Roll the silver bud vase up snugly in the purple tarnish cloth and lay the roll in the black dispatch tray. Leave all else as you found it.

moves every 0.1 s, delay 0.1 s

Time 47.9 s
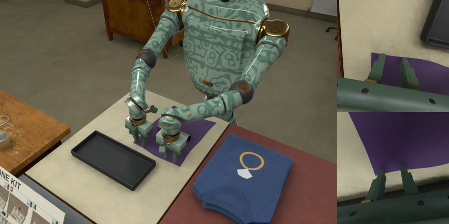C540 R470724463500600500583500444030e474662535 L502724440500600500417500556030e568660468

hold
hold
hold
R501499500
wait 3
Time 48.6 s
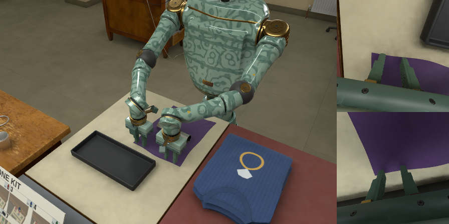C540 R470724463500600500583500444030e474662535 L502724440500600500417500556030e568660468

R501504501 L501504502
R500510500 L503510504
R500511500 L503511504
R500507500 L501507502
R500505501 L500504501
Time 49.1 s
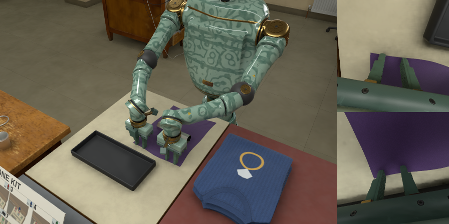C540 R470727463500600500583500444030e476663535 L503728442500600500417500556030e569662469

R501504501 L500503500
R501503500 L500504500
R501503500500500500496 L500503500500500500496
L499503501
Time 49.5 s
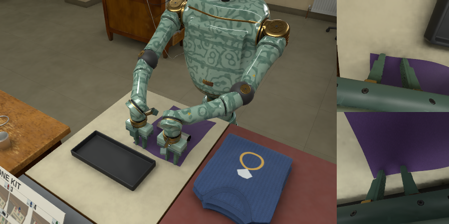C540 R470727463499600500583500444030e476663535 L503728442500600500417500556029e569662469

R502503499501500500496 L498503501500500500496
R503503499 L497503502
R504503498500500499496 L497502503500500500496
R504502498 L496502503
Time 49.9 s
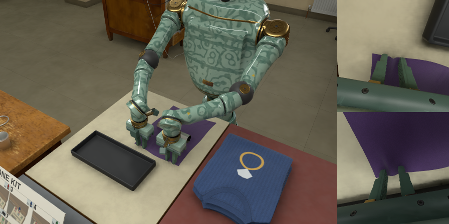C540 R471727462500600500583500444019e477662534 L502728442500600500417500556019e568662469

R504502499500500500496 L496502503500500500496
R504502498 L496503503
R504503498500500500496 L497502503501500500496
R504503498 L497502502
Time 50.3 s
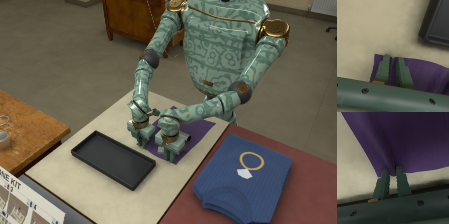C540 R472727461499600500583500444011e478662533 L501728443500600500417500556011e566661470

R502503499500500499497 L498502501500500500497
hold
R500503501500500500497 L500502501500499500497
hold
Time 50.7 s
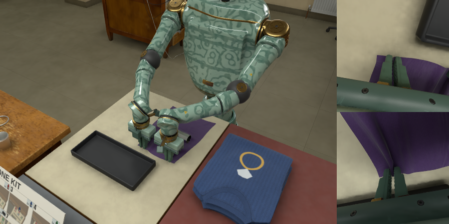C540 R473727461500600500583500444006e479662533 L500728444500600500417500556002e566661471

hold
R501500502 L501500502
R505486508 L505486508
R511469516500501500500 L510470515500501501505
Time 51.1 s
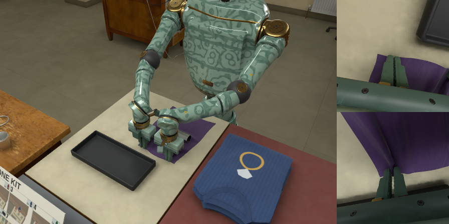C540 R473727461500600500583500444006e476663535 L500728444500600500417500556002e569662469

R516462524497501502500 L516463523497501503500
R520464530495500504500 L521466529494500504500
R523470536492500507500 L525473535491500506500
R527477540489500509500 L527479539489500508500
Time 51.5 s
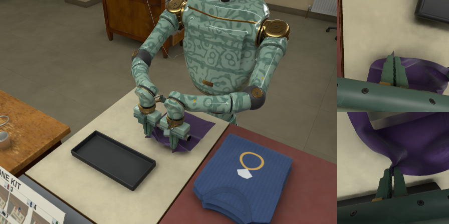C540 R482710473493599491583500444006e464668547 L509712456493599490417500556002e585662461

R529489543486500510500 L529490541487500509500
R528500543485500510500 L528500540485500510500
R524512536486500509500 L523511534486500509500
R518519527488500509500 L518518526488500508500
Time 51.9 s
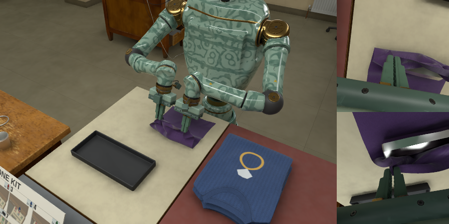C540 R492708489481594472583500444006e458675561 L519710471480594472418500557002e597667459

R513524518491500507500 L512523518490500507500
R508524511493500505510 L507523511492500506515
R504516506496500503500 L503515506495500503500
hold
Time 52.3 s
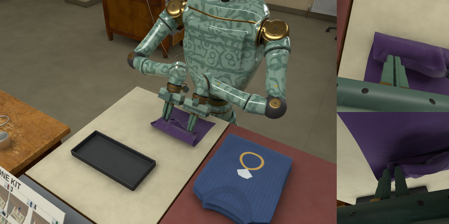C540 R497718496472587460583500444016e460681568 L523720477472587459417500556016e601674463

hold
L500500500
hold
hold
hold
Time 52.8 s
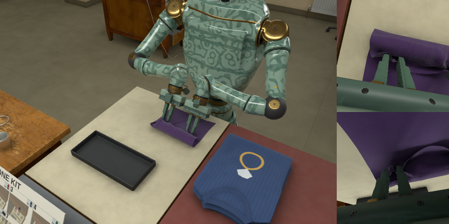C540 R497718496472587459583500444016e460681568 L523720478472587459417500557017e601674463

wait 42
R501499502500500500508 L502498501500500500507
R504492511502500499500 L510491507502500499500
R508484524505500496506 L519484516506500497504
R516487536514500490500 L528488528515500490500
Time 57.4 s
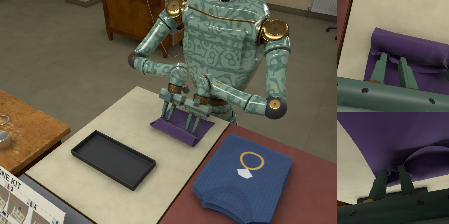C540 R498715501474589462583500444028e459681569 L527717481473589462418499557028e603673463

R524496544524500484500 L533497538524500483500
R527505545526500482500 L533506540526500481500
R525512542524500484500 L530513537523500483500
R520520533515500490500e504510510 L522521530515500489500
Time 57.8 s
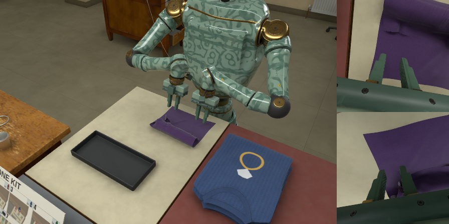C540 R508717519496600494583500444028e456678568 L540718496496600494417500556028e603671461

R514525521507500496503e511519516 L514526520506500496503
R507518511e509514512 L508519511502500499500
R503507504e503505505
Re500501501
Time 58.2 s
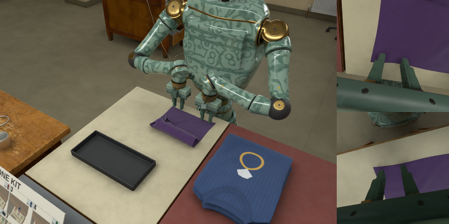C540 R512724524500600500583500444031e460684573 L544726502500600500417500557031e606676464

hold
hold
hold
R500502500 L501502502
R500507500 L504506506
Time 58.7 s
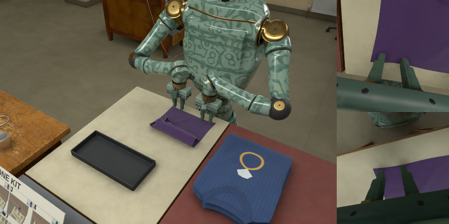C540 R512725524500600501583500444031e460684573 L544726502500600500417500556031e606676464

R500509501 L505508507
R501507501 L503506504
L502504502500500500497
R500502500 L501504502500500500509
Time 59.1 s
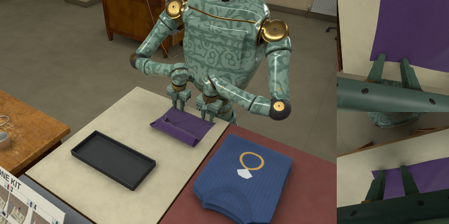C540 R512727524500600500583500444031e461685574 L545728504500600500417500556031e607677465

R501503500500500500496 L500503502501500500505
R502502499 L499502502
R502502499500500500496 L498502503501500500505
R503502498 L497502503500500500500
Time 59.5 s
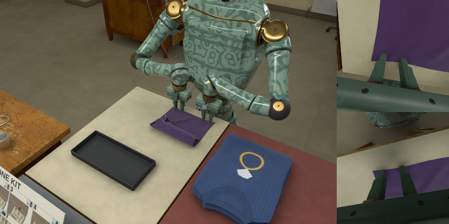C540 R513727524500600500583500444023e461686574 L545728504500600500417500556021e606677465

R503502498501500500496 L496502503500500500496
R503502498 L496502503
R504502498500500500496 L497501503500500500496
R504502498 L497501503
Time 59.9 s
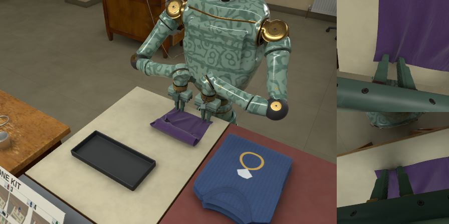C540 R514727523500600500583500444015e462686572 L544728505500600500417500556013e604677466

R503502499500500500496 L497502502501500501496
hold
R501502500500500500497 L499502501500500500497
hold
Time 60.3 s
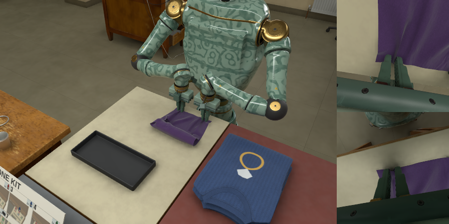C540 R515727523500600500583500444008e463686572 L543728506500600500417500556003e603678466

R500502500501500500497 L500502500500500500497
L500502500
hold
hold
R495487494 L495486493
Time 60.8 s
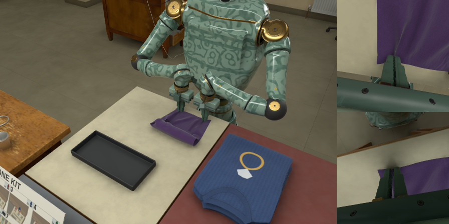C540 R515727523500600501583500444006e463686571 L543728506500600500417500556002e603678466

R490472486 L490471485501500500505
R485466478 L485465477502500499500
R482467473501500499500 L481467472502500498500
R479470468503500498500e493477479 L477469467503500498500
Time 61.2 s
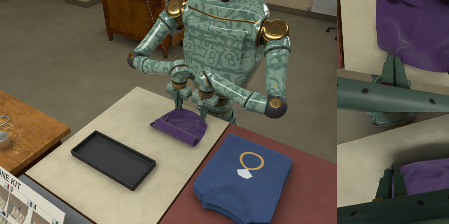C540 R509715514501600501583500444006e457675563 L537715497501600502417500556002e598667459

R476474464504500497500 L474473463504500498500
R474479462504500497500 L473478460504500497500e485484495
R473483462504500497500 L473482460504500497500e482487499
R474491462505500496500 L473491460505500497500e480491502
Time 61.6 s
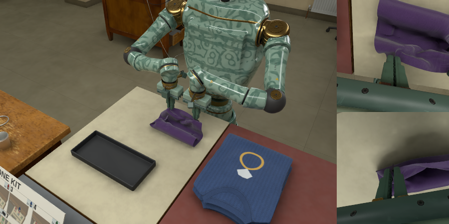C540 R500706500504600507583500444006e457667554 L527706482505600508417500556002e592659457

R474499462505500496500 L473499460505500497500e477495505
R475508464505500496500 L475508463505500496500e474501509
R478514468505500497500 L478514467504500497500e472503512
R485520478504500498500 L485521478503500498500
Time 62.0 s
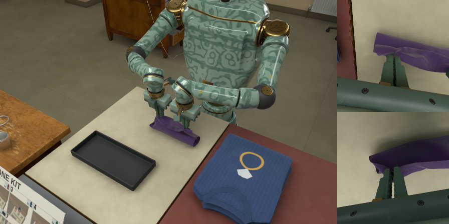C540 R489707484511598516583500444006e465665543 L516706466511598517417500556002e580658460

R492524487503500498500 L491526487502500498500
R495526493502500499500 L495528493502500498500
R496525496501500499510 L496526495502500499515
R498517498 L499517498
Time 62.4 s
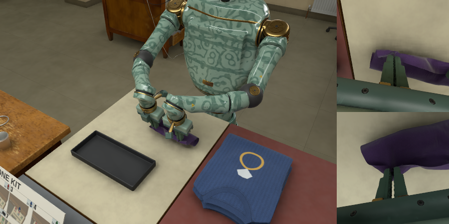C540 R485718478515597521583500444013e473667539 L512718460514596522417499556004e574662466

L500506500
R501500500500500501500
R500497501500501501513 L501498499499500500508
R497487500498507503500 L503488493
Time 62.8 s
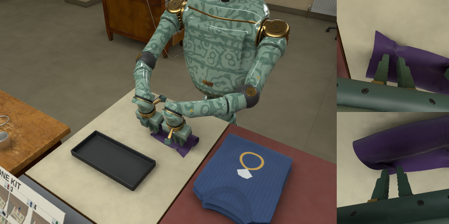C540 R485719478515597521583500444029e473667539 L512720459514597522417499556025e574663466

R496477499496514505511 L508477487499500500508
R503477502494524508500 L521473484497499502500
R511484506493532511512 L535475483496500503508
R517490507493536511500 L543476483495500503500
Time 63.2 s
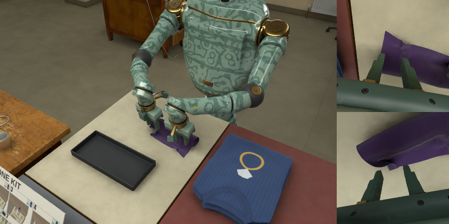C540 R485711478510599511565502424052e466666544 L518711454512597519417500556041e584658459

R519493506495538509511e493501508 L544476483495500503509
R520497504497539506500e499500501 L544476484495500504500
R521500502498540504511 L544476483495500504508
R523502500499540502500 L544477483495500503500
